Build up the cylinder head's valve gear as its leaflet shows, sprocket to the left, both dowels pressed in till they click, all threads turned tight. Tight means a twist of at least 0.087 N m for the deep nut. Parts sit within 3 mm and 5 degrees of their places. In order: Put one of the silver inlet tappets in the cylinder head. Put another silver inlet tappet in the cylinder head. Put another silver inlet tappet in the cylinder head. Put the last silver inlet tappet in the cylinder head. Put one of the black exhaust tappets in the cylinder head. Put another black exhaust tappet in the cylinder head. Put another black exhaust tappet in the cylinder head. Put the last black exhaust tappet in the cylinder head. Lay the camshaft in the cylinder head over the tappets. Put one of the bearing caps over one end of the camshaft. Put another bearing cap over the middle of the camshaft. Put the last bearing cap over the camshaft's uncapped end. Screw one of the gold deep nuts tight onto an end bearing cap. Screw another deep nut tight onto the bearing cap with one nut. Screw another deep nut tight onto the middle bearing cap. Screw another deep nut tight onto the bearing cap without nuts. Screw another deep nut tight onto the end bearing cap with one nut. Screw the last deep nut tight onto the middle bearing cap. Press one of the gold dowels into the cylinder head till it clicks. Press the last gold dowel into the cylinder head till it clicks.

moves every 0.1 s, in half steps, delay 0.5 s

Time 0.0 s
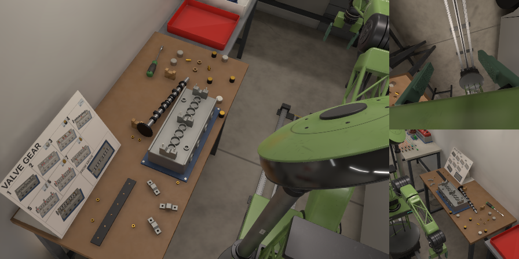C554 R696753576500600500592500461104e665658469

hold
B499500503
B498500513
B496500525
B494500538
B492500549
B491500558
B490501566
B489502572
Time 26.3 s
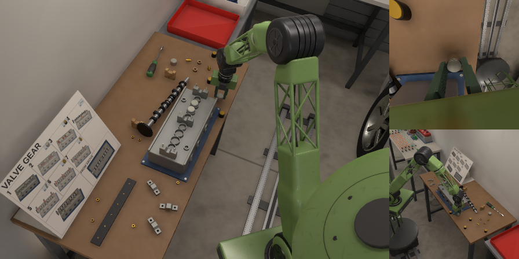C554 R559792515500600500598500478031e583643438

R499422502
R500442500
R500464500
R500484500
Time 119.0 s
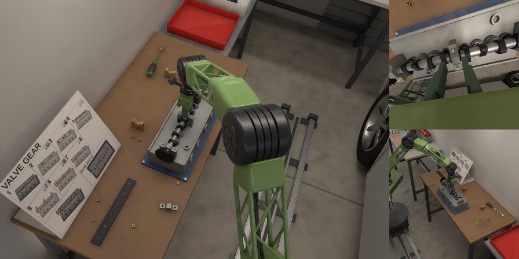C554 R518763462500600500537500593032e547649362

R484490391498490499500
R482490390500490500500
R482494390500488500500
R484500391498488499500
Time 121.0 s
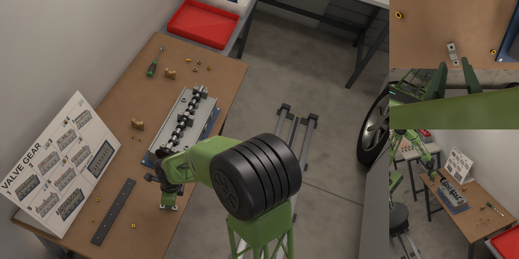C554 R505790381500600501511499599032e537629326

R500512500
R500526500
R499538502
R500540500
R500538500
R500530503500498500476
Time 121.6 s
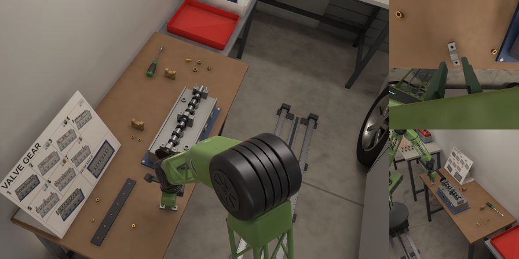C554 R505790381500600500511499599032e536630327

R502516501
R500504500
hold
hold
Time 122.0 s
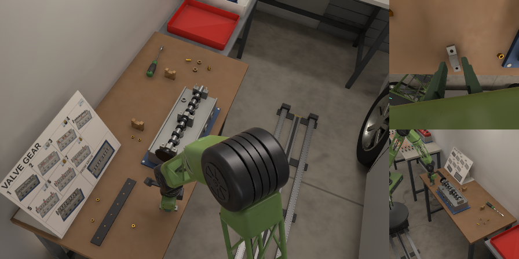C554 R505799381500600500511500599032e533634333

hold
hold
hold
R500496500
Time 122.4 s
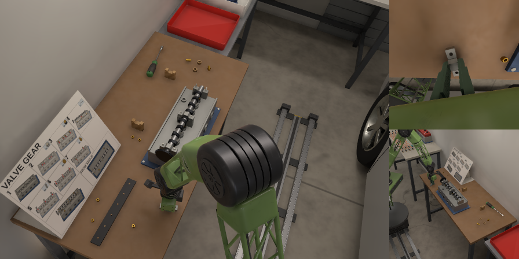C554 R505801381500600500510500599017e532635334

R500492500
R500480500
R500468503
R503450512500502500500
R506434525
R510422536500502500500
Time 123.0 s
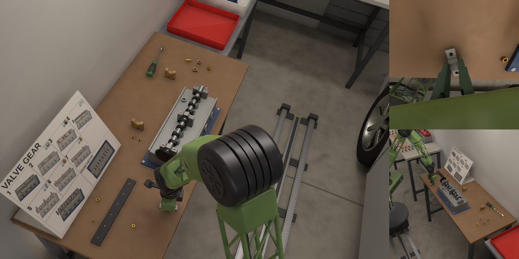C554 R505800381500600500510500599017e532635334

R512414547500504500500
R512410550
R511408551500504500500
R512412553500504500500
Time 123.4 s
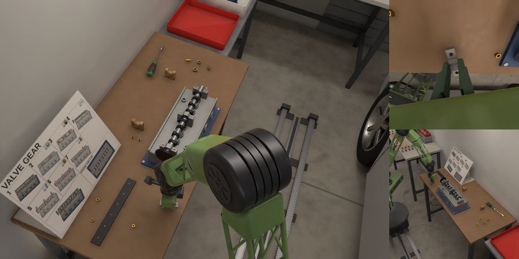C554 R505792383500600500511500599017e537630328

R515418559500504500500
R518436575500504500500
R521458590500506500500
R522482598500506500500
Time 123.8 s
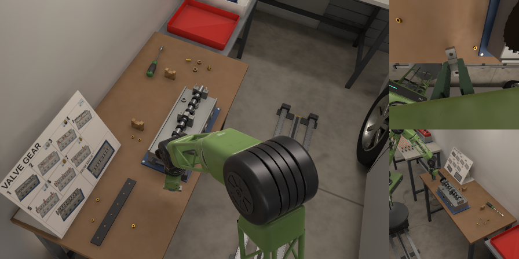C554 R508773393500600500513500599017e545625321

R524496602501506498500
R525504605501508498500
R525506605502508501500
R526506604502506501500
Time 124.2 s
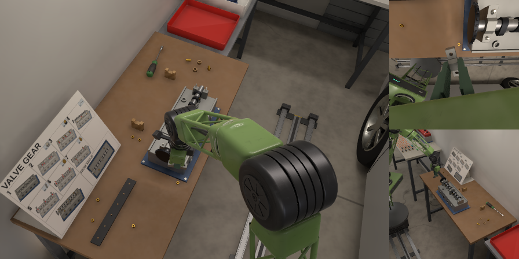C554 R511756407500600500517500599017e549625324

R524506602501506498500
R523506604501508498500
R524506602502508501500
R526508604502506501500
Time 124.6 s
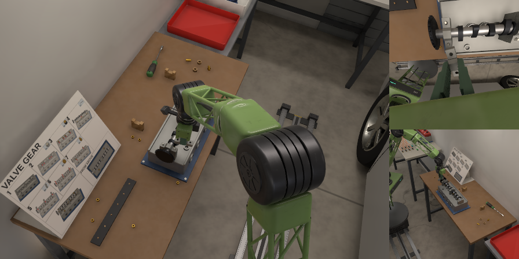C554 R516755430500600499522501598017e550633339

R526506604503506500500
R525506605501508498500
R524506602500508500500
R524508602500506500500
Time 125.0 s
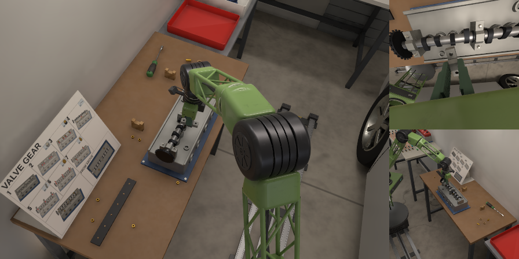C554 R522756452500600499527500596017e551643355

R524504600502506501500
R520506592503506500500
R519508580503506500500
R513510561
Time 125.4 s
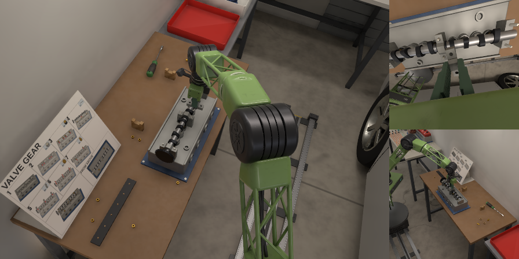C554 R527757475500600499532500595017e552656371

R508512542500502500500
R504508521
R502506507
hold
